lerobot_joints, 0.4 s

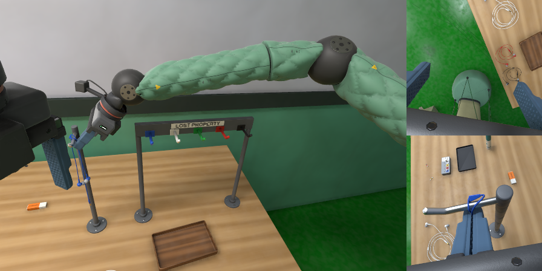R joints 115 25 -127 67 -52 35 -10, 1096 -126 381, 53 41 -74, 61 -79 0, 1. L joints 123 33 -105 82 -64 97 -133, 851 164 557, 0 0 -100, 0 -100 0, 110. Torso joints 695. Camera 628 247 774, 27 -80 -54, -92 -38 9
{"right_j1.pos": 115.2, "right_j2.pos": 24.8, "right_j3.pos": -126.7, "right_j4.pos": 67.4, "right_j5.pos": -51.8, "right_j6.pos": 35.1, "right_j7.pos": -9.9, "right_grip.pos": 1, "left_j1.pos": 122.9, "left_j2.pos": 32.5, "left_j3.pos": -105.1, "left_j4.pos": 81.8, "left_j5.pos": -63.9, "left_j6.pos": 97.0, "left_j7.pos": -132.6, "left_grip.pos": 100, "t1.pos": 694.8}

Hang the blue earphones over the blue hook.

{"right_j1.pos": 115.7, "right_j2.pos": 25.1, "right_j3.pos": -126.7, "right_j4.pos": 68.0, "right_j5.pos": -51.9, "right_j6.pos": 35.3, "right_j7.pos": -9.7, "right_grip.pos": 0, "left_j1.pos": 123.0, "left_j2.pos": 32.5, "left_j3.pos": -105.1, "left_j4.pos": 81.8, "left_j5.pos": -63.9, "left_j6.pos": 97.0, "left_j7.pos": -132.6, "left_grip.pos": 100, "t1.pos": 694.8}
